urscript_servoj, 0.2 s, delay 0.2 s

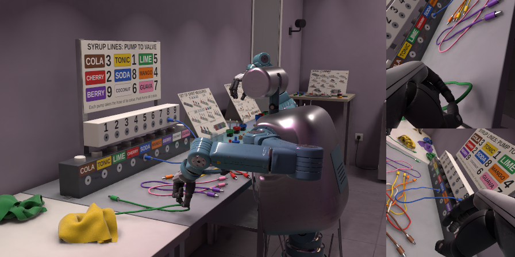R joints 104 74 -28 94 120 -105 -14, 423 -372 288, 9 17 -98, 58 79 19, 25, tips 15 27 125, 24 66 125, 6 67 125. L joints 102 139 -81 124 125 -64 -59, 273 497 44, 11 7 -99, -80 59 -4, 0, tips 18 -37 107, 19 -53 108, 7 -45 63. Torso joints 151. Base. Camera -337 1628 520, 44 -88 -18, -89 -45 0
servoj([1.8204, 1.2857, -0.4913, 1.6444, 2.0974, -1.8347, -0.2407]) # right
rq_move(190) # right
set_thumb([0.015, 0.027, 0.125]) # right
set_index([0.024, 0.066, 0.125]) # right
set_middle([0.006, 0.067, 0.125]) # right
servoj([1.7729, 2.4207, -1.4139, 2.1646, 2.1796, -1.1123, -1.0285]) # left
rq_move(255) # left
set_thumb([0.018, -0.037, 0.107]) # left
set_index([0.019, -0.053, 0.108]) # left
set_middle([0.007, -0.045, 0.063]) # left
set_torso([0.151])
set_base([0.000, 0.000, 0.0000])

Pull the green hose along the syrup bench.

set_thumb([0.015, 0.026, 0.124]) # right
servoj([1.7692, 2.4215, -1.5027, 2.1394, 2.1538, -1.1012, -1.0768]) # left
set_thumb([0.019, -0.047, 0.102]) # left
set_index([0.021, -0.044, 0.103]) # left
